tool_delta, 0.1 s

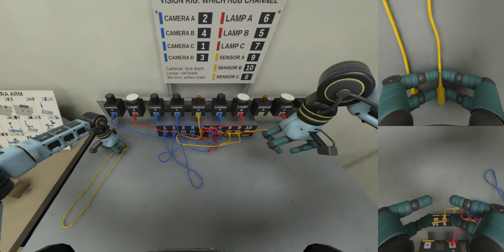R 288 340 221, -1 100 0, -100 -1 0, 25, tips 19 -21 109, 19 21 109, -19 21 109, -19 -20 109. L -388 582 368, 0 100 0, -93 0 37, 2, tips 19 8 109, 19 -10 109, -19 -14 108, -19 14 109. Base. Head 0 47. Camera 574, 0 73 68, 100 0 0

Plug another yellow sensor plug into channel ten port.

R500500500500500500500t500499500i500501500m500500500r500499500 L501500503500500500498t500495500i500505500m500499501r500501501 B500500500
